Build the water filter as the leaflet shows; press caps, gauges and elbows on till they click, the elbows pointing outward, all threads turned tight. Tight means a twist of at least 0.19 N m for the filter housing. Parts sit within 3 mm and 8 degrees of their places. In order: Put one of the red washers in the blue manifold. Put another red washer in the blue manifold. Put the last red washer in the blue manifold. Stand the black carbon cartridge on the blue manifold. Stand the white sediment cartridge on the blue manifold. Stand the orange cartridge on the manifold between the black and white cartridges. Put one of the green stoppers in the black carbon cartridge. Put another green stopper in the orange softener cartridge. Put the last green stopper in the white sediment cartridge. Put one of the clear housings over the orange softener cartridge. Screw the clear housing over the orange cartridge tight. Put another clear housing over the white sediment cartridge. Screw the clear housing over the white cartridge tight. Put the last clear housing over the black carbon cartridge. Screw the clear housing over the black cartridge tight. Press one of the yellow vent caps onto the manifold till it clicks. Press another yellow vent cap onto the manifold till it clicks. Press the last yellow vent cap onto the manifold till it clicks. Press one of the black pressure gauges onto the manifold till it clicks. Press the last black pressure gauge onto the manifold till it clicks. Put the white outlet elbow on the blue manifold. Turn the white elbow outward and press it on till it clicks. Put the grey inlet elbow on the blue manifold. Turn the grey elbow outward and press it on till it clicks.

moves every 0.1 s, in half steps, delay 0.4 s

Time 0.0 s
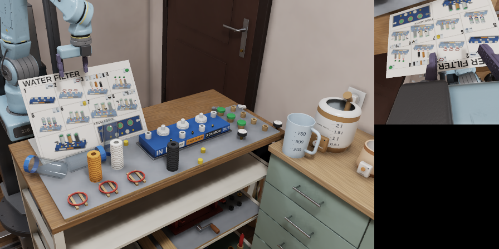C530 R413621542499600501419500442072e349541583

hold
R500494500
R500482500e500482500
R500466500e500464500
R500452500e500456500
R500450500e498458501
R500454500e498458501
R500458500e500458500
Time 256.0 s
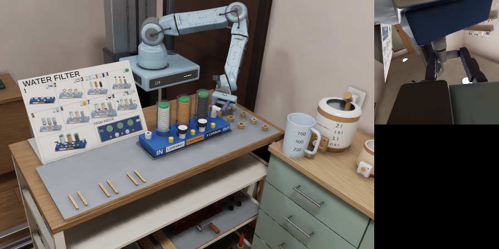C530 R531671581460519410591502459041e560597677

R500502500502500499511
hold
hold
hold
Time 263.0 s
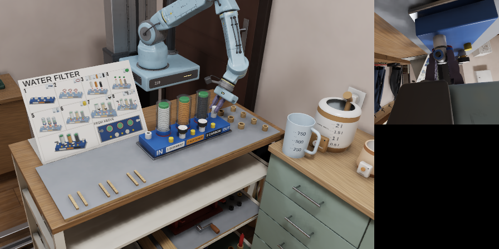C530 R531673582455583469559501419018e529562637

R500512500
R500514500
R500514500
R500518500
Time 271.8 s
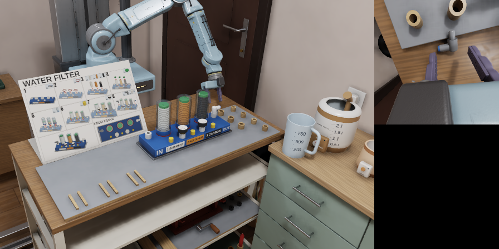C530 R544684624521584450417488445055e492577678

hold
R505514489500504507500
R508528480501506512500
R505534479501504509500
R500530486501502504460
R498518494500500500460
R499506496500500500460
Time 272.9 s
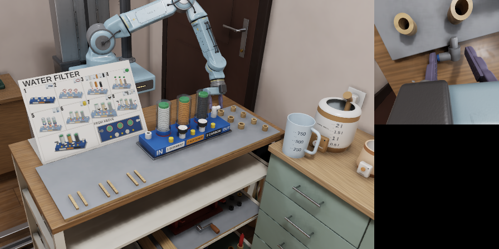C530 R545692620515585449416483448042e496582672

R498472497500504500500
R492446491501508502500
R479422476504516507500
R465412459507526510500
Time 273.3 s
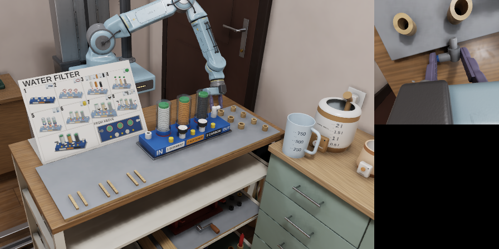C530 R545692620514585449416483448041e496582672

R448418441508534512500
R437430429512538514500
R432440421516540516500
R430448422517542515500
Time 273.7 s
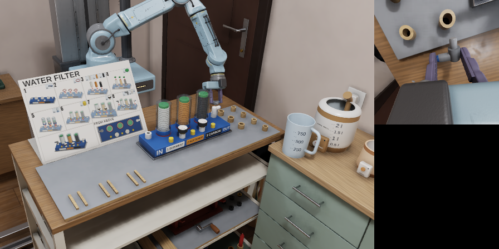C530 R541679616507586450413482455041e491569664

R431450423522546514500
R434452427525546512500
R435452428528546510500
R437454432530546509500
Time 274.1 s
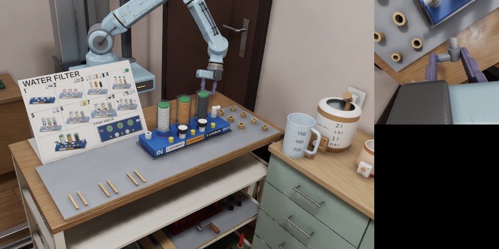C530 R528664601485590459405475479041e485557647

R441456434533546506500
R445456436534544501500
R445454436535544495500
R446454435536544493500
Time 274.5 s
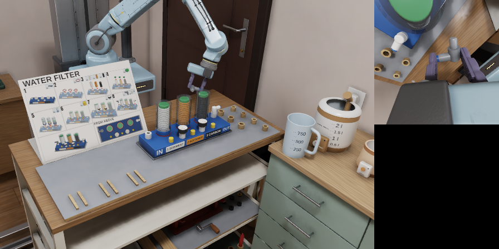C530 R513653586468594485405469507041e479552628

R450456437535544488500
R451456439535544484500
R452456440533542480500
R456456438530540477500
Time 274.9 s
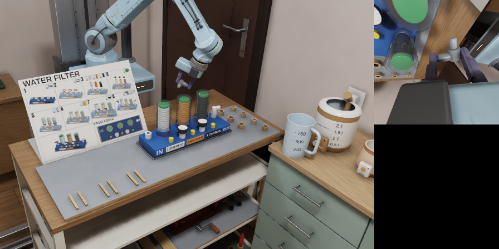C530 R501643572470593521411464530041e470550610

R456456438528540474500
R456456435526542470500
R455456434524542467500
R458458434519540468500
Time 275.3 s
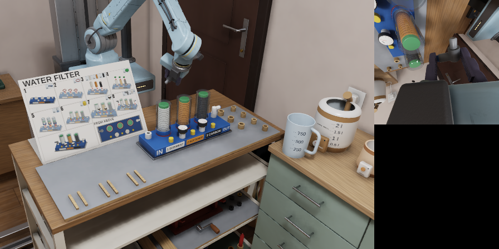C530 R491634559493586550420465549041e457550594

R456466431515540466500
R453482428514540464500
R462518436510540464500
R472554449505540465500
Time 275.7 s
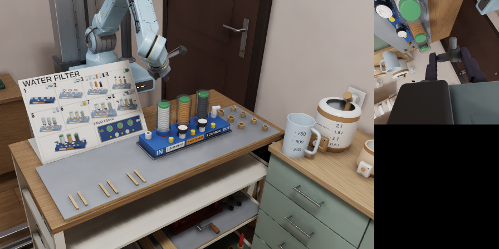C530 R481624544529573562431472566041e443551582

R485580464503540464500
R495594479501540466500
R502602489498538468500
R504604492494536470500
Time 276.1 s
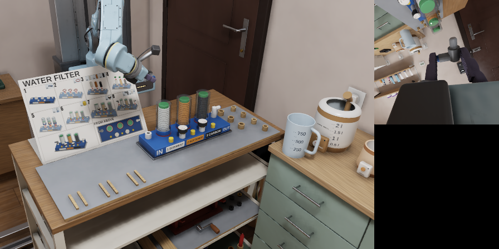C530 R473624530565555553448482583041e432555572

R504604495495534475500
R503598498495530479500
R502578499495520486500
R503554501497510492500e503542479
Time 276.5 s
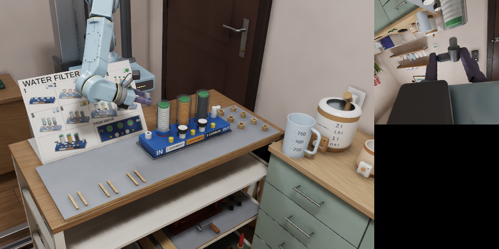C530 R472644525589535530471493595041e429566563

R501528502
R501510502500502500500
hold
hold
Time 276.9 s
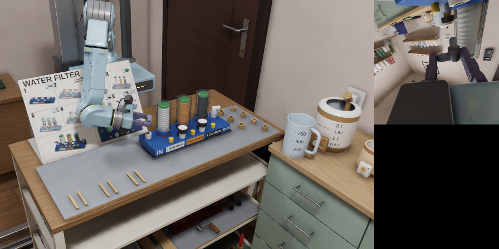C530 R472662524597523511489500599041e427579555

hold
hold
hold
hold
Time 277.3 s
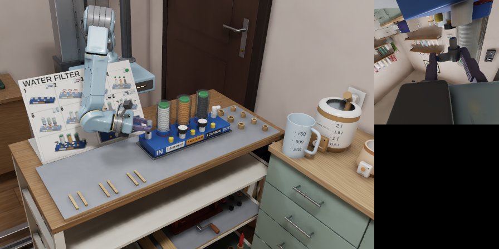C530 R472665524597522509490500600041e427579555

hold
R499502503
R499506506
R497508507
R496508505500498500500
R497508507
R497510507
R497510507
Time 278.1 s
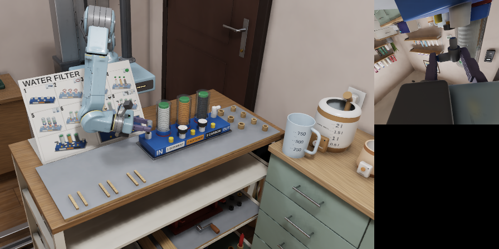C530 R472666525597522510490500600041e427580554

R498510504
R498510501
R500510500
R500510500
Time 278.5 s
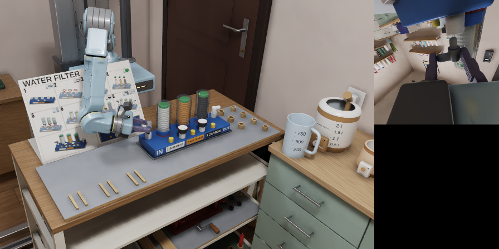C530 R471667527597522510489500599041e427581554

R500510500499500503500
R500512500
R500512500500500500500
R500510500
